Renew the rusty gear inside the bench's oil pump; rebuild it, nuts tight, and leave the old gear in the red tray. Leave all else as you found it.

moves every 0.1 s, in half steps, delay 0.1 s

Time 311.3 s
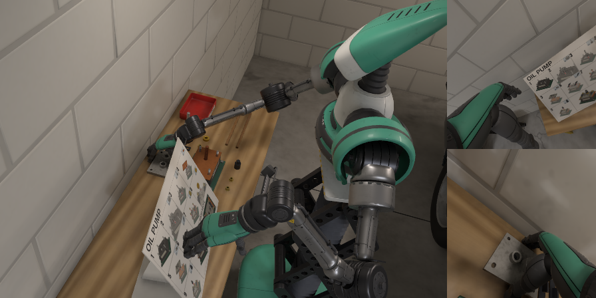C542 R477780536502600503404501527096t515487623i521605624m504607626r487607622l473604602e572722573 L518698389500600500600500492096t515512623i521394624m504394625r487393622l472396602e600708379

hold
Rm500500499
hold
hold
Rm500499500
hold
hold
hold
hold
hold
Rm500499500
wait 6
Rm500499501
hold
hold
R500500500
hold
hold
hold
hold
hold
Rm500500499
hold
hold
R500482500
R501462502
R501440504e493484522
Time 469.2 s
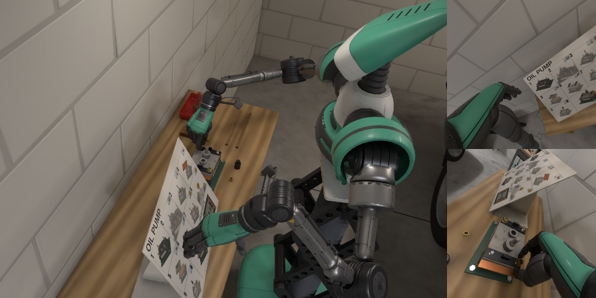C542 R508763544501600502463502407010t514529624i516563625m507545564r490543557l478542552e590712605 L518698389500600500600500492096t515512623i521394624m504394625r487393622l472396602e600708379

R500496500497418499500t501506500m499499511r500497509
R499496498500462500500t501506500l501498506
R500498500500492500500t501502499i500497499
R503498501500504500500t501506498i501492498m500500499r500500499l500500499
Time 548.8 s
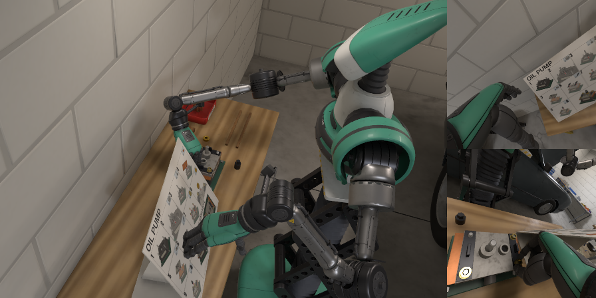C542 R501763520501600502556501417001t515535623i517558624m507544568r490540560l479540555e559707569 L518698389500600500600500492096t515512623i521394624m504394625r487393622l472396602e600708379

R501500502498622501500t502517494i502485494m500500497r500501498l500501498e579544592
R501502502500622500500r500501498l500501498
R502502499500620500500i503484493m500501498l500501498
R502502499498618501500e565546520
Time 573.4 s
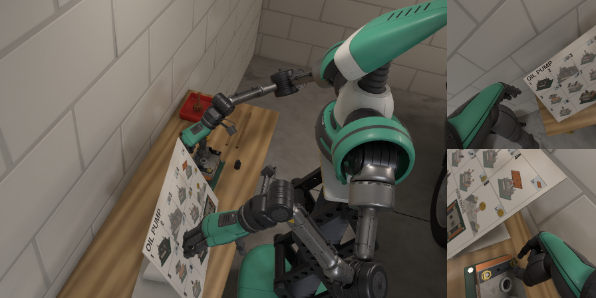C542 R502756522500600501412500453008t515530624i516562625m507543573r490540565l479539559e581718593 L518698389500600500600500492096t515512623i521394624m504394625r487393622l472396602e600708379

R529458584
R531492595
R532526596499498498500
R531552592
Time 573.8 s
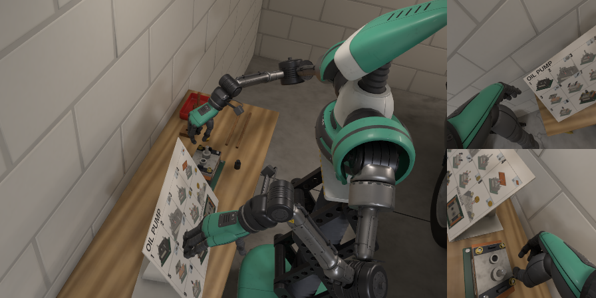C542 R507749537500600501412500453011t515528624i516565625m507543574r490540566l479539560e590712605 L518698389500600500600500492096t515512623i521394624m504394625r487393622l472396602e600708379

R530562586500498500500
R525576575
R520582563
R517576548
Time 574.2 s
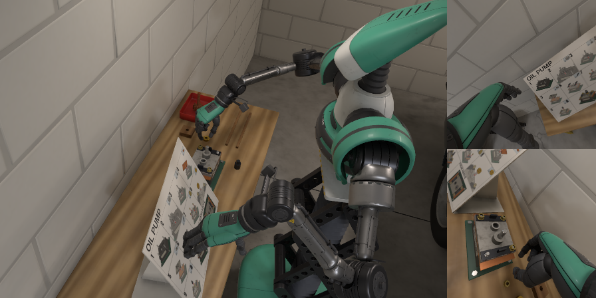C542 R513761555500600500412500452011t515528624i516565625m507543574r490540566l479539560e603707614 L518698389500600500600500492096t515512623i521394624m504394625r487393622l472396602e600708379

R513560535
R508540519
R503524508
R500510500
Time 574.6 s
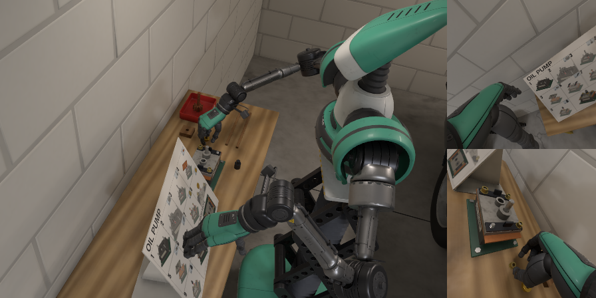C542 R516774563500600500412501452011t515528624i516565625m507543574r490540566l479539560e607707615 L518698389500600500600500492096t515512623i521394624m504394625r487393622l472396602e600708379

hold
hold
hold
R500512500502498499500
R498526501502496499500
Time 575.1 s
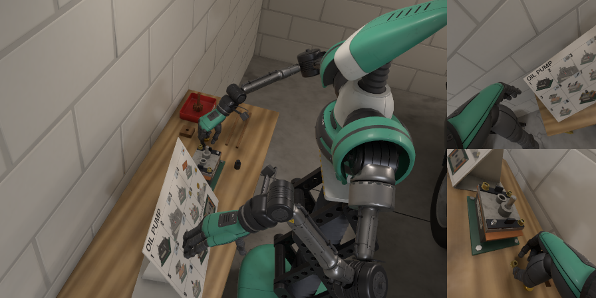C542 R516775563500600500412501452011t515528624i516565625m507543574r490540566l479539560e607707615 L518698389500600500600500492096t515512623i521394624m504394625r487393622l472396602e600708379

R498528501
R498520501
R499510498
hold
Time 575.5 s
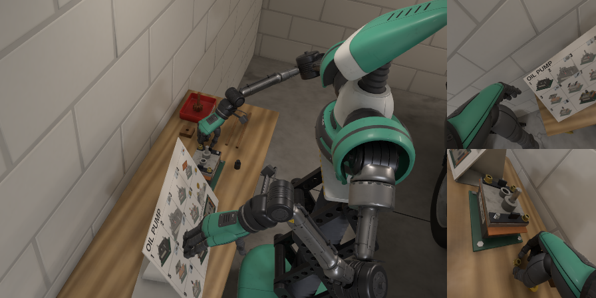C542 R516780563501600501413502450011t515528624i516565625m507543574r490540566l479539560e607709614 L518698389500600500600500492096t515512623i521394624m504394625r487393622l472396602e600708379

hold
Rt500502500i499499500
Rt501504500i500497500
Rt500504500
Rt500504500i500496500
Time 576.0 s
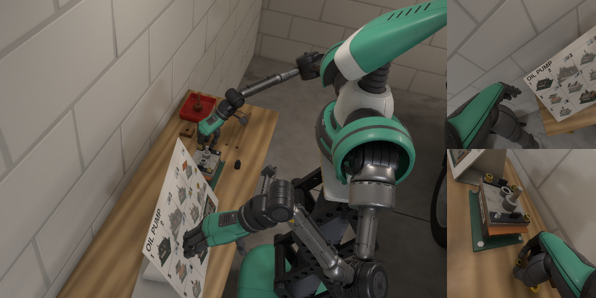C542 R516780563501600501413501450009t515530624i515564625m507543574r490540566l479539560e607710614 L518698389500600500600500492096t515512623i521394624m504394625r487393622l472396602e600708379

Ri500496500
Rt500503500i500496500
Rt500499500i500499500
Rt501506498i501494498m500500499r500500499l500500499
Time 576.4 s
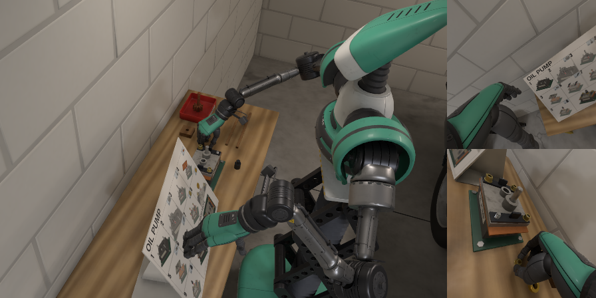C542 R516780563501600501413501450003t515534624i515560625m507543574r490540566l479539560e607710614 L518698389500600500600500492096t515512623i521394624m504394625r487393622l472396602e600708379

Rt501512496i502488496m500500497r500500497l500500497
Rt502516495i503484494l501500497
Rm500500497r500500497
R500494500m500500497r500500497l501501497
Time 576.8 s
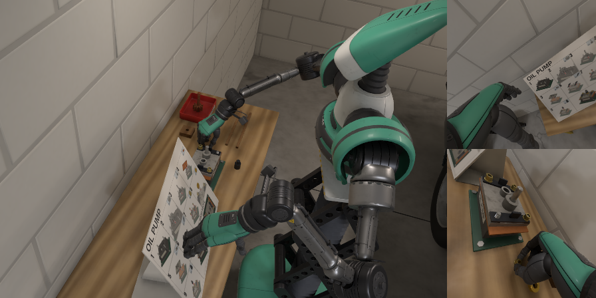C542 R516780563501600501413501450001t515535623i516558625m507544572r490540563l479539557e607710614 L518698389500600500600500492096t515512623i521394624m504394625r487393622l472396602e600708379

R500488500m500500497
R500480500m500500497r500500497
R500478500m500500497r499500497l500500498
R500480500
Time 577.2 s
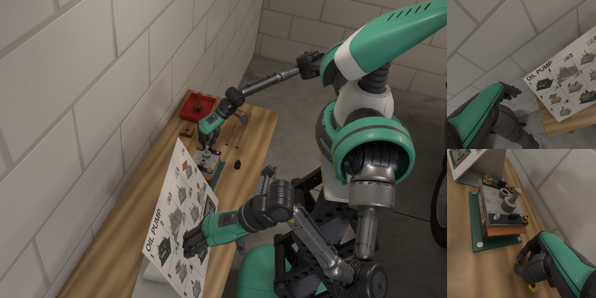C542 R516778563501600501413501450000t515536624i516558625m507544569r491540560l479540554e607709614 L518698389500600500600500492096t515512623i521394624m504394625r487393622l472396602e600708379

R500486500m500500497r500501497l500500498
hold
Rm500500497l500501499
hold
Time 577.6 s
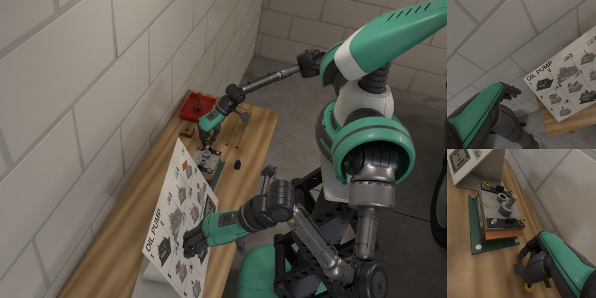C542 R515775563501600501413501450000t515536624i516558625m507544565r490541557l479540552e607708615 L518698389500600500600500492096t515512623i521394624m504394625r487393622l472396602e600708379

Rm500501498r499501499l500501499
R502496499500498500500
R504484495500486500500
R505468490500468500500
R506458480499444498500
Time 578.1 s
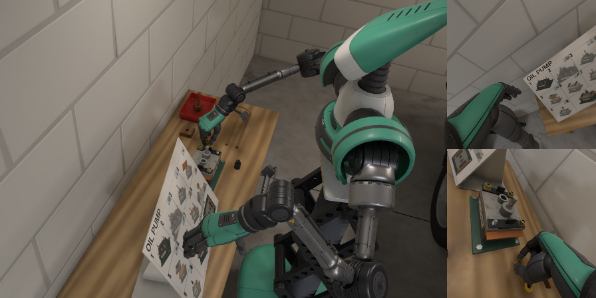C542 R516774562501600501415501447001t515536624i516558625m507545563r490542556l478541551e607707615 L518698389500600500600500492096t515512623i521394624m504394625r487393622l472396602e600708379

R509454473499424498500
R510454467497414499500
R511456466497410499500
R510458467497410499500
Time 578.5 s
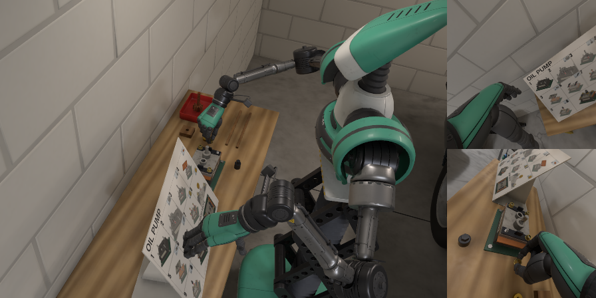C542 R517766558501600501448502414001t515536624i516558625m507545563r490542556l478541551e601705615 L518698389500600500600500492096t515512623i521394624m504394625r487393622l472396602e600708379

R511460469497410499500
R513466468499410498500
R511472466499410498500
R511480466499410498500
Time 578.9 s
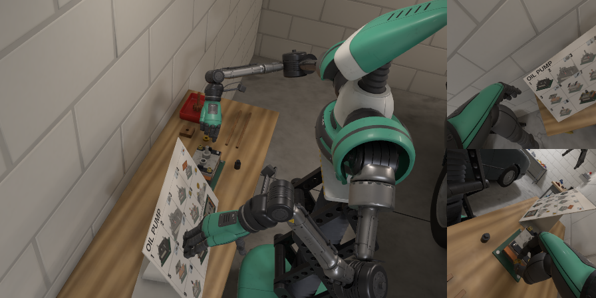C542 R520758551501600500509500400001t515536624i516558625m507545563r490542556l478541551e589707608 L518698389500600500600500492096t515512623i521394624m504394625r487393622l472396602e600708379

R511488466499410498500e429494446
R513496468500412500500
R511502469500414500500
R510510472500424500500e451484453
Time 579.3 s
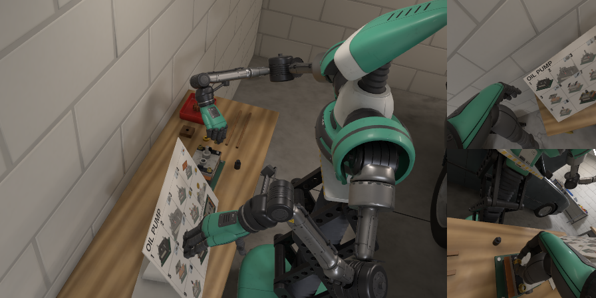C542 R522755544502600499566499425001t515536624i516558625m507545563r490542556l478541551e575707597 L518698389500600500600500492096t515512623i521394624m504394625r487393622l472396602e600708379

R507516478498440501500e458474468
R504516488500464500500e476476485
R502514496e488488493
R500508500e497496499
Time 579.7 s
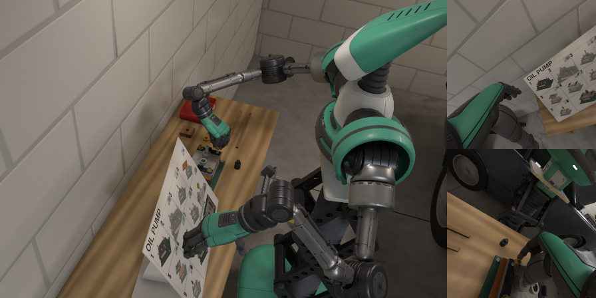C542 R523758540502600499591498459001t515536624i516558625m507545563r490542556l478541551e567703590 L518698389500600500600500492096t515512623i521394624m504394625r487393622l472396602e600708379

Re501498502
hold
hold
R502506499t503517494i502484494r500501500l500501500
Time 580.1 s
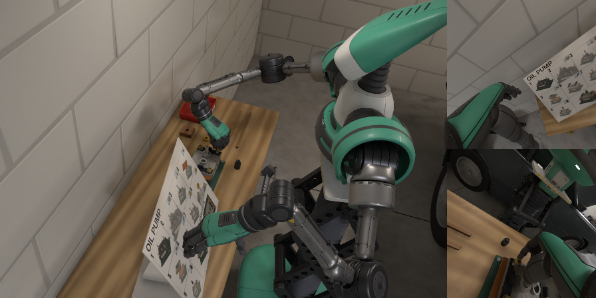C542 R523759540502600500592498460001t515536624i516558625m507545563r490542556l478541551e566702590 L518698389500600500600500492096t515512623i521394624m504394625r487393622l472396602e600708379

R502510499498500501500
R500512500t503518493i503483493
R501510502500508500500t502517494
R501508502503544501500
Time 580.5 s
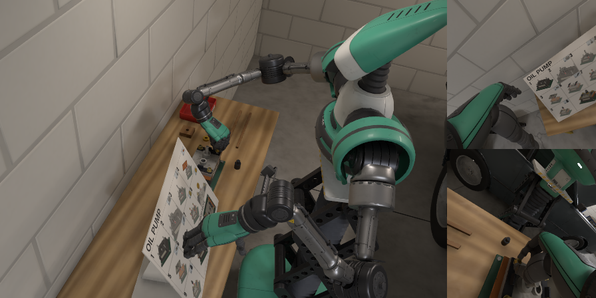C542 R523761540502600499592498460000t516536623i517559625m507545563r490543556l478542551e567703590 L518698389500600500600500492096t515512623i521394624m504394625r487393622l472396602e600708380

R504506502504584502500
R504504502503606501500
R504502502500612500500e576502572
R501502502500614500500t505518493
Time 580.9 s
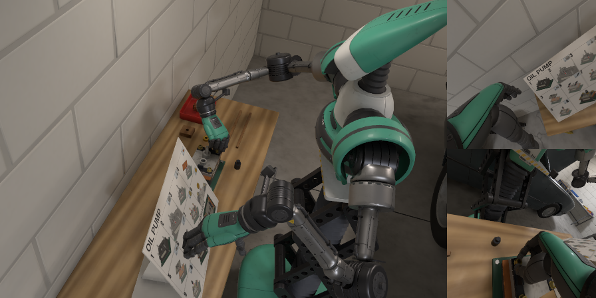C542 R524762540501600501555500417001t514536624i518558625m507545563r490543556l478542551e575705598 L518698389500600500600500492096t515512623i521394624m504394625r487393622l472396602e600708379

R503502501500608500500t505514495i501488495
R503502501497570499500t502504499i500496499
R503502501497530499500t500499500i500501500
R502502499500508500500t500498500
